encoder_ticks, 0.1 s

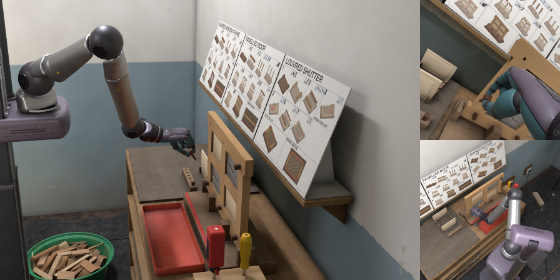R joints 47 64 30 119 -20 -57 -25, 568 -85 981, 53 1 -85, 85 -3 53, 1, tips 15 36 124, 16 59 125, 7 45 63, -10 43 56, -22 41 51. Torso joints 839. Camera 156 -1708 1653, 27 90 -35, 96 -28 3
2585,2777,2390,3405,1819,1398,1763,1,15,36,124,16,59,125,7,45,63,-10,43,56,-22,41,51,839

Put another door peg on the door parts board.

2449,2761,2390,3347,2034,1532,1709,0,16,46,120,18,48,122,7,45,63,-10,43,55,-21,41,52,839
